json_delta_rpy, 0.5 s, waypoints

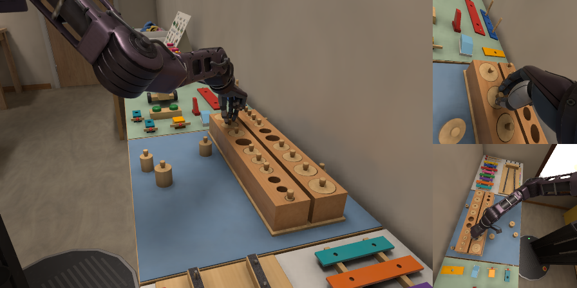R 497 -279 90, 2 -2 -100, 98 19 2, 13, tips 13 26 105, 20 52 106, 6 52 106, -9 36 47, -18 35 43. Base. Camera -116 -827 423, 64 62 -45, 70 -72 -1

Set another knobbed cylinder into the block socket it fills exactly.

{"arm": {"position": {"x": -52.9, "y": 9.4, "z": 20.9}, "rotation": {"roll": 0.7, "pitch": 0.4, "yaw": 12.3}, "grip": 0.34, "thumb": {"thumb_x": 0.0, "thumb_y": -7.0, "thumb_z": 0.0}, "index": {"index_x": 0.0, "index_y": 7.0, "index_z": 0.0}, "middle": {"middle_x": -0.6, "middle_y": 7.0, "middle_z": -1.1}, "ring": {"ring_x": 0.1, "ring_y": -1.1, "ring_z": 6.4}, "little": {"little_x": 0.0, "little_y": -1.0, "little_z": 4.0}}, "base": {"forward": -0.1, "left": -0.1, "turn_left": 0.0}}
